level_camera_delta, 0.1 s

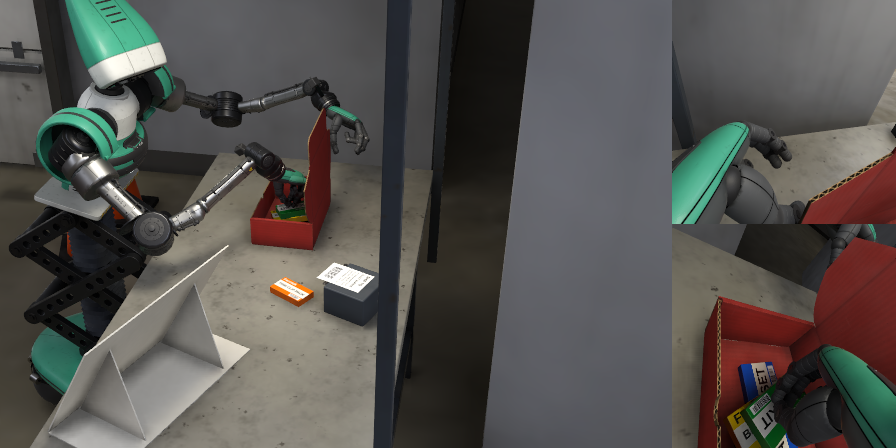R -125 1230 2131, 2 100 3, 71 -3 71, 0, tips 15 44 120, 22 52 122, 6 53 122, -10 40 59, -21 39 53. L 32 1139 2279, -5 70 -71, -98 11 18, 45, tips 15 -17 124, 24 -77 125, 6 -77 125, -9 -40 66, -21 -39 59. Base. Camera 2071, 0 52 85, 100 0 0

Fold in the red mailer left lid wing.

R501516499499500502504t500494503i501506503m501505502r500501499l500501498 L472501499500500501501t500501500i500500500m500500500r500500500l500500500 B500500500
